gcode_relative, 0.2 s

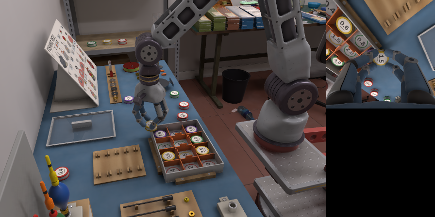R 773 -66 74, 0 0 -100, 80 -60 0, 12, tips 19 -12 146, 18 17 146, -18 18 146, -18 -18 146. Camera 903 634 583, -20 -82 -54, -97 24 0

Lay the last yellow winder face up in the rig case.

G91 G1 X-27.5 Y38.0 Z-0.8 A0.2 B-0.5 C11.8 S0.0
